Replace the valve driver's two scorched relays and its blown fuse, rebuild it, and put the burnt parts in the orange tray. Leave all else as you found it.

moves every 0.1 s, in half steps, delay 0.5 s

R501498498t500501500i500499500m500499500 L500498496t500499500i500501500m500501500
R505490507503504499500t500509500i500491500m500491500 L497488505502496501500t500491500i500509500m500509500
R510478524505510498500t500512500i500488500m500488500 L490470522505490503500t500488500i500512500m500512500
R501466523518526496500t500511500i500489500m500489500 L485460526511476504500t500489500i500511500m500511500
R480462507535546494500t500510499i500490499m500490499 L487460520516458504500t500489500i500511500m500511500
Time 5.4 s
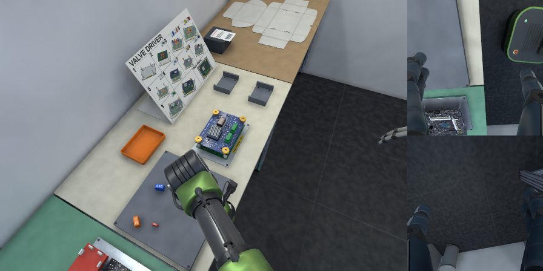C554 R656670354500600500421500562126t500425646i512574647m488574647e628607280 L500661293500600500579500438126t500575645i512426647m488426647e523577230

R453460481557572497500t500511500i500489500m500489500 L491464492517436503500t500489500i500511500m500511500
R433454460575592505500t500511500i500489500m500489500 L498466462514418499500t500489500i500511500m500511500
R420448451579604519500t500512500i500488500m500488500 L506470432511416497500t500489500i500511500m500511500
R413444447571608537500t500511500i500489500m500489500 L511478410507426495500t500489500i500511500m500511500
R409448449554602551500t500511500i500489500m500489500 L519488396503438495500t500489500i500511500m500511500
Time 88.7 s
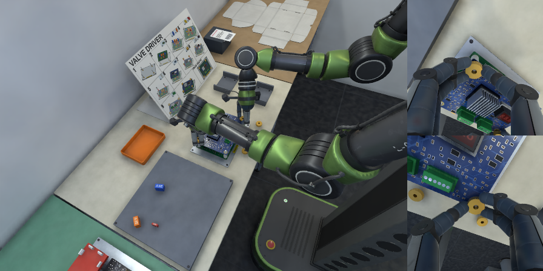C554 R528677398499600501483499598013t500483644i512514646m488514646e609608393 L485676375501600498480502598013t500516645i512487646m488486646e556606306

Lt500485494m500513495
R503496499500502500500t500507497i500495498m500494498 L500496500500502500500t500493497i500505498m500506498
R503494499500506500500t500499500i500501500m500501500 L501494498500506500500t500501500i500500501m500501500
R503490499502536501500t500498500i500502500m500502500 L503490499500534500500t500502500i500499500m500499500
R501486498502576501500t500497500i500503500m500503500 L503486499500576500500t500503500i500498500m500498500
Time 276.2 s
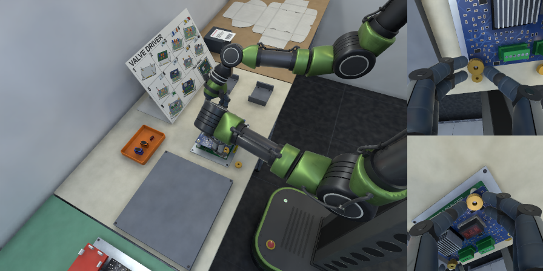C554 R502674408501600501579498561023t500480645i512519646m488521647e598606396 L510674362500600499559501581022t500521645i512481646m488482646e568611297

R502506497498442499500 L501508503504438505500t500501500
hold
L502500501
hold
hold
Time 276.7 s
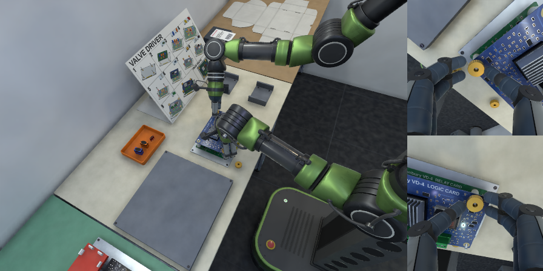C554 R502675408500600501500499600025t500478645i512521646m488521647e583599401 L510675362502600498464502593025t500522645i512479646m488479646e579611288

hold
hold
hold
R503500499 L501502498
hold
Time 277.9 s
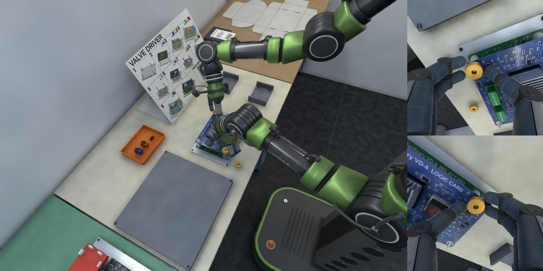C554 R502676407500600500475500597026t500478645i512521646m488521647e578596402 L509676363500600500440500580026t500523645i512479646m488479646e580611287

R503498499500510500500t500505500i500496500m500495500 L503498499500514500500t500496500i500505500m500505500
R500498500500538500500t500499500i500501500m500498500 L503500499500542500500t500502500i500505500m500499500
R500498500500572500500t500507497i500495498m500495498 L504500497500578500500t500496498i500502499m500503499
R500498500502602501500t500514494i500490496m500490496 L504500500500610500500t500488496i500505498m500507498
R502498501502620501500m500491497 L504498500501632498500t500481493i500509496m500512496
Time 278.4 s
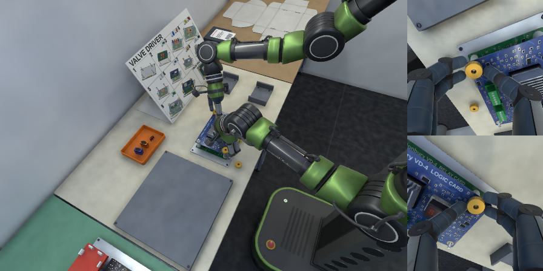C554 R502676407500600500476500597020t500481645i512518646m488519647e578596402 L509676363500600500441500581020t500519645i512481647m488481647e580611287

R502496501499630502500t500512496i500493498m500493498 L506498501503644499500t500480492i500510496m500512496
R502496501499634502500t500513495i500492497m500493497 L504498500503648499500
R502496501499636502500t500515494i500491497m500491497 L505498498503650499500
R502496501501636503500t500517493i500490496m500490496 L504496497501650498500
R502496501501636503500t500518492i500489496m500490496 L504496497499648497500m500511496
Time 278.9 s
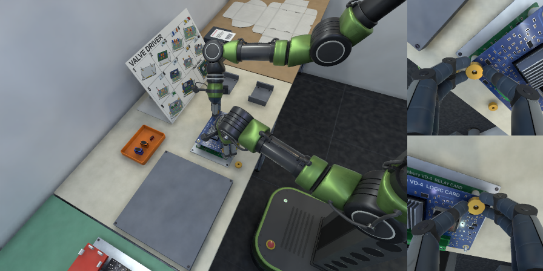C554 R502677407501600501514499599014t500483645i512514646m488516646e583599401 L509677363500600499479501598015t500517645i512485646m488484646e578611288

R502496501503632504500 L502496497499644497500
R500496500503604504500 L502496497499616497500
R500496500502564505500t500517493 L502496497499572497500
hold
R500496500501512503500t500514495i500491497m500491497 L501496498498512499500
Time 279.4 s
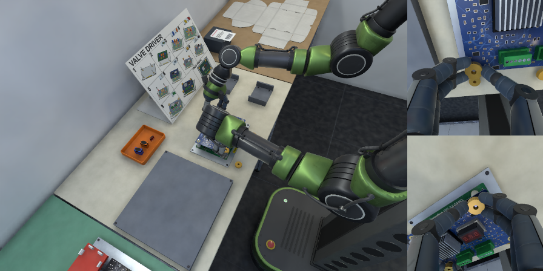C554 R502677408502600500587498549014t500483645i512513646m488515646e598606396 L510677363499600500571501570013t500516645i512486646m488485646e568611297

Rt500511496i500493497m500493498 Lt500484494i500508498m500510496
Lt500486494i500506498m500509496
Ri500492497m500492497 Lt500488495i500505498m500508497
Lt500486494i500507497m500510496
Lt500485494i500509497m500511496
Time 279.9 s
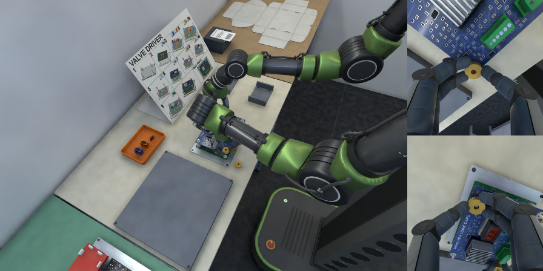C554 R502677408500600499600500497013t500484645i512514646m488515646e604608392 L510677363500600501598499517013t500516645i512486646m488485646e559608305

R501496498500498500500t500508497i500494498m500494498 Lt500489496i500507498m500508497
R503494499500496500500t500502499i500498499m500498499 L501496498500496500500t500497499i500502499m500502499
R503492499500484500500t500499500i500501500m500501500 L501494498500484500500t500501500i500499500m500499500
R503488499500450500500t500498500i500502500m500502500 L501488498499446502500t500502500i500497500m500498500
R504484497501414498500t500497500i500503500m500503500 L501484498499406502500t500503500i500496500m500496500
R504486497500386500500t500496500i500504500m500504500 L501486498500374500500t500503499i500496500m500496500
R502490497499372502500 L501492498500358500500m500498500
R499496497499364502500m500502500 L502496501503354499500m500499500
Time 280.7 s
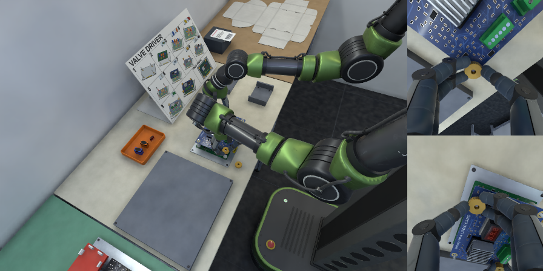C554 R502676408500600499600500496015t500484645i512515646m488516646e604608392 L510677363501600500599499517014t500516645i512485646m488484646e559608305

R498496499499362502500i500502500 L502498501502352501500t500501500i500499500
R499498497497362501500 L502498501502350501500i500499500m500499500
R501498498497364501500 L500500500502352501500
R502504497497370501500t500499500 L500504500503358504500t500501500
R504510497498380499500 L502510501503370504500
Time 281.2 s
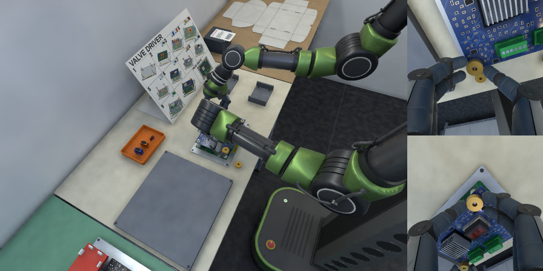C554 R502675408502600500588498548024t500479645i512519647m488521647e600607395 L510675363500600499572501569023t500521645i512481646m488480646e565610299

R504510497498410499500 L501510503504404505500
R504506497498446499500 L501506503504442505500
hold
hold
hold
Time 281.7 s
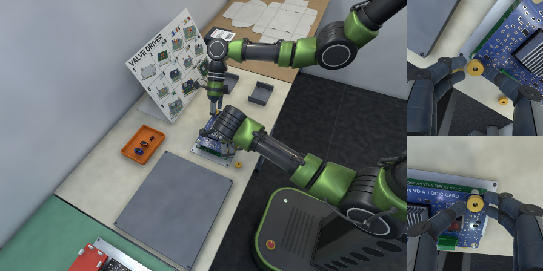C554 R502675408500600501515499599026t500478645i512521647m488521647e586601400 L510675363502600498480502598025t500521645i512479646m488479646e577611289

hold
R500498500500502500500t500502500i500497500m500497500 L503500499498502499500t500499500i500502500m500502500
R500498500500504500500t500510500i500495500m500495500 L503500499498504499500t500490500i500509500m500510500
R500498500500506500500i500495500m500495500 L501500498498506499500t500497499i500502499m500503499
R503498499500512500500t500505500i500495500m500495500 L501498498497512501500t500499500i500502500m500502500
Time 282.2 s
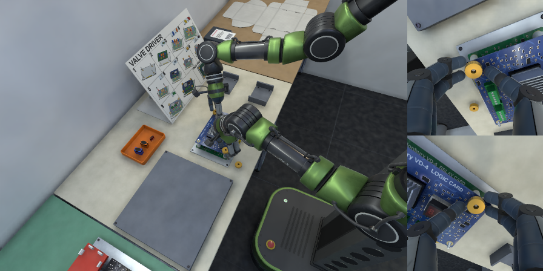C554 R502676407500600500475500597027t500477645i512521647m488521647e578596402 L509676363500600501441499581026t500522645i512479646m488479646e580611287

R502498501500540500500t500498500i500495500m500499500 L503498499500542500500t500498499i500502499m500502499
R502498501500570500500t500503498i500499499m500498499 L503498499500578500500t500490497i500507498m500508498
R502500501500600500500t500511496i500495498m500493497 L504498500500610500500t500484494i500512496m500513496
R503498499500620500500t500518493i500492497m500489496 L504498500500632500500t500482493i500512496m500513495
R500498500500630500500t500520492i500489496m500487496 L504498500502642501500m500512496
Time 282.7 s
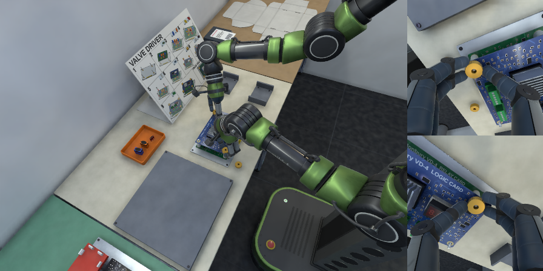C554 R502676407500600500476500597018t500482646i512517647m488518647e578596402 L510676363500600500442500581017t500518645i512484646m488483647e580611287

R502496501499636502500 L504498500503648499500
R502498501499636502500m500489496 L505498498502650497500
R502498501501638503500 L505498498501652498500
R502498501501634503500 L505498498499648497500
R502496501501630503500 L505498496499644497500
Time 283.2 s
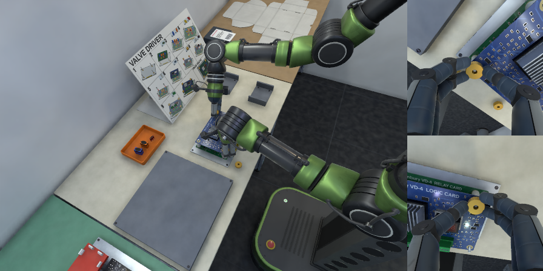C554 R502676407501600500522499597015t500483645i512514646m488516646e586601400 L510677363500600498488502599015t500518645i512486645m488485646e577611290

R502496501502604505500 L505496496499614497500
R500496500502566505500 L504496497499572497500t500486494i500508497m500510496
Lt500487496i500507498m500509497
Rt500515494i500491497m500490496 L504498497t500488496m500508497
Rt500512495i500493497m500492497 L504498497498504499500
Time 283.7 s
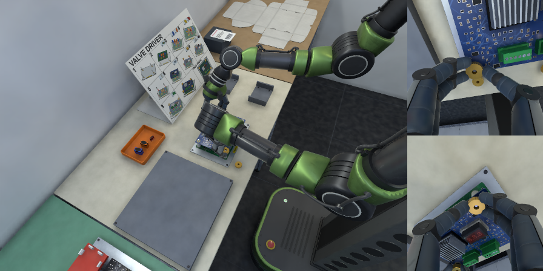C554 R502677408502600500591498541013t500484645i512514646m488515646e600607395 L510677363498600500578502563015t500518645i512486645m488485646e565610299

Rm500491497 Lt500489496
Rt500511496m500491497 Lm500509497
R503496499500498500500t500506498i500496499m500496499 L502498497500498500500t500495498i500504498m500505498
R503494499500494500500t500499500i500500501m500499500 L502496497500494500500t500501500i500499500m500499500
R503490499501468498500t500498500i500501500m500501500 L501492498500466500500t500502500i500498500m500498500
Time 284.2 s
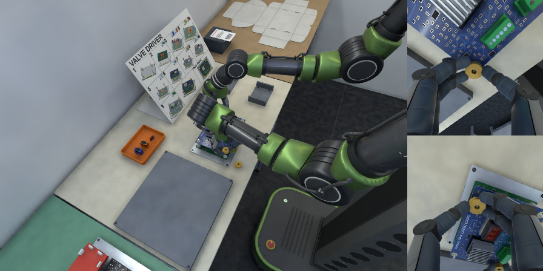C554 R501676408500600499600500496013t500485645i512514646m488516646e604608392 L510676363499600501599501517015t500517645i512485646m488484646e559608305

R504486497501432498500t500497500i500503500m500503500 L501486498500424500500t500503500i500497500m500497500
R504486497500398500500t500497499i500504499m500504499 L500486500500388500500t500503500i500497500m500497500
R502488497499376502500t500496500i500505500m500505500 L502488501500364500500
R501494498499368502500t500496500m500502500 L502494501500356500500t500501500i500497500m500498500
R499496497499364502500 L502496501502352501500
